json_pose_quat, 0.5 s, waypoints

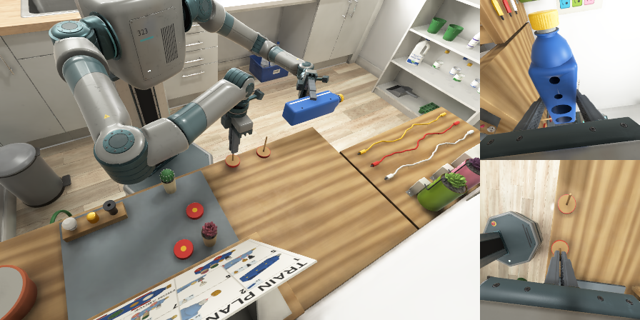R 515 -50 875, 0 0 -100, 92 -40 0, 5. L 632 286 929, 52 -85 0, 0 1 100, 69. Base. Camera 844 -518 1506, -34 54 -77, 79 60 7
{"right": {"position": [0.515, -0.050, 0.875], "rotation": [0.002, 0.838, 0.546, -0.001], "gripper": 0.005}, "left": {"position": [0.632, 0.286, 0.929], "rotation": [0.682, 0.679, 0.193, 0.190], "gripper": 0.069}, "base": [0.000, 0.000, 0.000]}

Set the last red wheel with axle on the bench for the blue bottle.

{"right": {"position": [0.515, -0.051, 0.867], "rotation": [0.001, 0.838, 0.546, 0.000], "gripper": 0.000}, "left": {"gripper": 0.060}}
